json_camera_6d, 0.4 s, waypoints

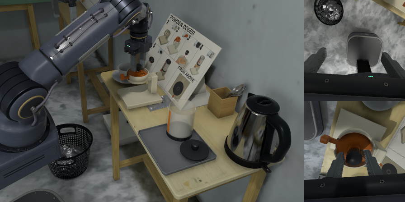R -56 -143 1218, -4 82 57, 64 -41 65, 40. L -327 -312 1124, -5 82 57, 70 44 -56, 110. Base. Camera 742, 5 -82 -57
{"right": {"position": [-0.056, -0.143, 1.218], "rotation": [-0.764, -0.394, 0.511, 0.644, -0.411, 0.645], "gripper": 0.040}, "left": {"position": [-0.327, -0.312, 1.124], "rotation": [0.710, -0.372, 0.598, 0.703, 0.435, -0.563], "gripper": 0.110}, "base": [0.000, 0.000, 0.000]}

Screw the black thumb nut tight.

{"right": {"position": [-0.056, -0.143, 1.218], "rotation": [-0.958, 0.125, -0.259, -0.284, -0.554, 0.783], "gripper": 0.040}, "left": {"position": [-0.327, -0.312, 1.124], "rotation": [0.710, -0.373, 0.597, 0.703, 0.435, -0.563], "gripper": 0.110}, "base": [0.000, 0.000, 0.000]}
